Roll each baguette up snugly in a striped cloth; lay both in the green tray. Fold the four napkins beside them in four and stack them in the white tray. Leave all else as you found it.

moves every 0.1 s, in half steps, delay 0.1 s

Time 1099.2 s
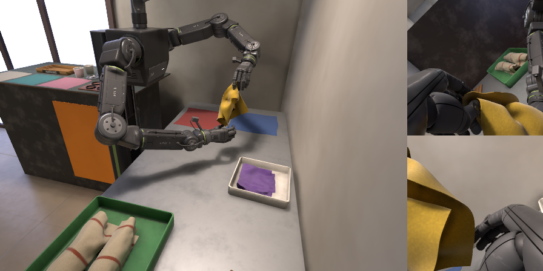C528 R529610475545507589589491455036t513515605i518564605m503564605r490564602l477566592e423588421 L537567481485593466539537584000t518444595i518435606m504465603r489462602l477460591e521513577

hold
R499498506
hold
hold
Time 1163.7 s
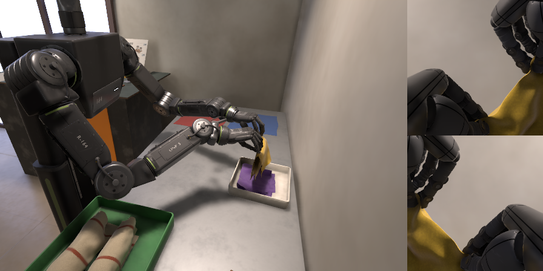C528 R549600414569572496572431506000t513532604i518543606m504545605r489539603l477540592e442599370 L556600436560572466443569544000t513468604i517457606m503454604r489462602l476460592e458596507

R574524469494508483500 L581522469494506483500
R571522470494506483500 L577522471494506483500
R562520474495506485500 L568520475495506485500
R552518479495504488500 L558516481496504486500
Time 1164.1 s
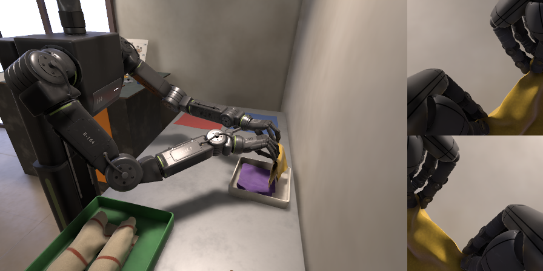C528 R563603408576564490565424505000t513532604i518543606m504545605r490538603l477540592e447597377 L570603431565564460452576544000t512468604i517458606m503454604r489462602l476460592e469587501

R537514485496504491500 L543510486497504489500
R525510489 L530506492
L516500496500502496500
L505498499
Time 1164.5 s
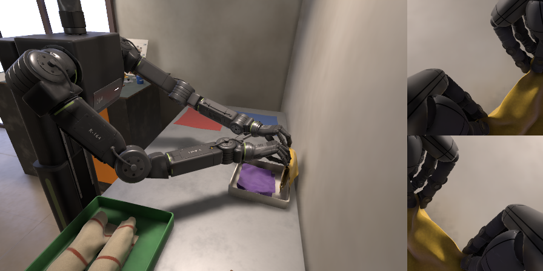C528 R571606406579559487560420505000t513532604i518543606m504545606r490538603l477540592e452593382 L579606428568559457458580543000t513468604i517457606m503454605r489462602l476460592e478578492

R499500497
hold
hold
hold
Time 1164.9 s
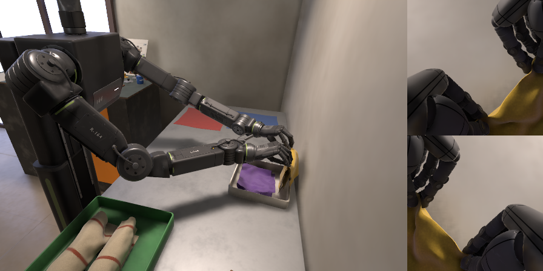C528 R572606405579559487560420505000t513532604i518544606m504545605r490538603l477540592e452593382 L580606427569558457459580544000t513468604i517457606m503454605r489462602l476460592e479576490

hold
hold
hold
hold
